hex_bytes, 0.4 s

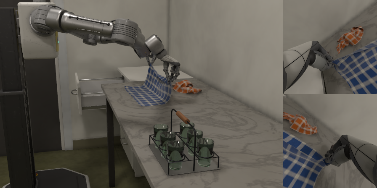R 165 381 1709, 0 100 0, 97 -1 25, 0, tips 17 40 135, 26 54 136, 6 53 135, -11 46 60. L 61 359 2103, 0 100 0, -97 0 -25, 0, tips 17 -43 135, 26 -53 135, 8 -52 136, -11 -47 61. Base. Camera 1319, 0 26 96, 100 0 0

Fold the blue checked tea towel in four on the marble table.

7DB76F81E800800800FFF80080080080080080080080080080080080081B8B0820812812800FFF800800800800800800800800800800800800800800800
